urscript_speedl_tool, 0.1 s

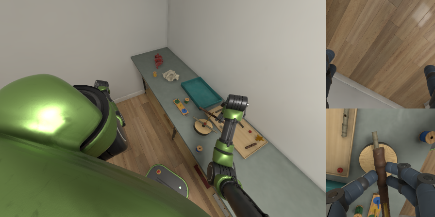R 375 633 351, -6 100 -4, -68 -7 -73, 9, tips 0 -12 145, 12 14 147, -12 14 146. L -485 783 525, 0 100 0, -53 0 -85, 126, tips 0 75 145, 12 -74 147, -12 -74 147. Base. Camera 856, 0 83 56, 100 0 0

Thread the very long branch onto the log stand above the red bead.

speedl(in_tool([0.002, -0.015, 0.192, 0.00, 0.00, 0.00]), a=5) # right
rq_move(255) # right
set_thumb([0.000, 0.000, 0.000]) # right
set_index([0.000, 0.000, 0.000]) # right
set_middle([0.000, 0.000, 0.000]) # right
speedl(in_tool([0.000, 0.000, 0.000, 0.00, 0.00, 0.00]), a=5) # left
rq_move(0) # left
set_thumb([0.000, 0.000, 0.000]) # left
set_index([0.000, 0.000, 0.000]) # left
set_middle([0.000, 0.000, 0.000]) # left
set_base([0.000, 0.000, 0.00])
